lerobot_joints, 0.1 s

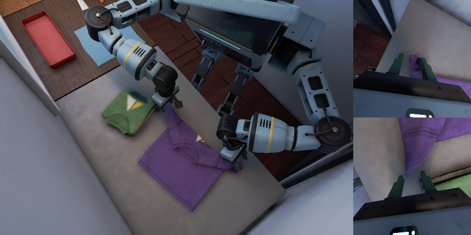R joints 125 29 -103 119 -92 79 8, 407 -84 820, -1 0 -100, 99 -13 -1, 45. L joints 121 46 -105 118 71 -105 -25, 457 297 817, 6 50 -86, 99 -13 -1, 45. Torso joints 346. Base. Camera 847 218 1827, -37 -21 -90, -54 84 2
{"right_j1.pos": 124.8, "right_j2.pos": 28.7, "right_j3.pos": -102.7, "right_j4.pos": 118.9, "right_j5.pos": -92.0, "right_j6.pos": 78.7, "right_j7.pos": 7.7, "right_grip.pos": 41, "left_j1.pos": 121.3, "left_j2.pos": 45.6, "left_j3.pos": -104.5, "left_j4.pos": 117.8, "left_j5.pos": 70.7, "left_j6.pos": -104.8, "left_j7.pos": -25.1, "left_grip.pos": 41, "t1.pos": 345.6, "forward.pos": 0.0, "left.pos": 0.0, "turn_left.pos": 0.0}

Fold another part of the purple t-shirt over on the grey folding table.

{"right_j1.pos": 127.5, "right_j2.pos": 29.2, "right_j3.pos": -100.5, "right_j4.pos": 119.7, "right_j5.pos": -88.2, "right_j6.pos": 80.7, "right_j7.pos": 4.9, "right_grip.pos": 41, "left_j1.pos": 128.5, "left_j2.pos": 45.3, "left_j3.pos": -108.1, "left_j4.pos": 118.8, "left_j5.pos": 76.6, "left_j6.pos": -103.1, "left_j7.pos": -24.9, "left_grip.pos": 41, "t1.pos": 347.2, "forward.pos": 0.0, "left.pos": 0.2, "turn_left.pos": 0.0}
